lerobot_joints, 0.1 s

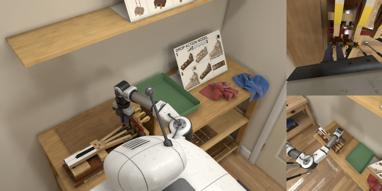R joints 75 104 -95 89 -75 86 85, 719 -282 998, -2 1 -100, -96 -29 1, 12. Torso joints 674. Base. Camera -117 219 2093, 59 -44 -68, -59 -81 1
{"j1.pos": 75.0, "j2.pos": 104.3, "j3.pos": -94.9, "j4.pos": 88.6, "j5.pos": -74.8, "j6.pos": 86.4, "j7.pos": 85.3, "grip.pos": 11, "t1.pos": 673.9, "forward.pos": 0.0, "left.pos": 0.0, "turn_left.pos": 0.0}

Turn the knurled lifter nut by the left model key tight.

{"j1.pos": 74.9, "j2.pos": 106.4, "j3.pos": -97.1, "j4.pos": 89.0, "j5.pos": -73.1, "j6.pos": 84.1, "j7.pos": 113.5, "grip.pos": 8, "t1.pos": 673.9, "forward.pos": 0.0, "left.pos": 0.0, "turn_left.pos": 0.0}
